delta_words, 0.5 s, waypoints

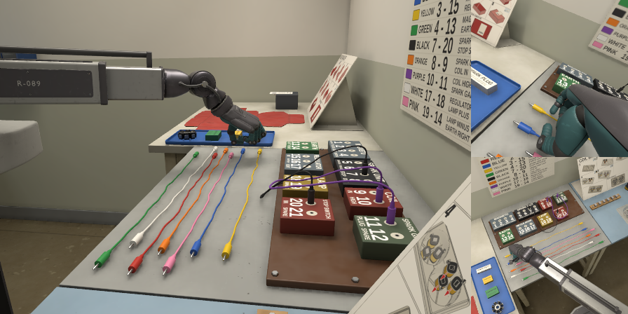R 30 280 997, 5 96 29, 99 -2 -11, 6, tips 18 30 104, 18 66 105, 6 36 86, -8 31 78, -18 32 70. Base. Camera 314, -1 30 95, 100 2 0

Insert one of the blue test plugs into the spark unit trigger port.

R left 14 down 9 away 29 tipaway 6 cw 1 close 1t500500500i500500500m500499500r500500500l500500500 B500500500
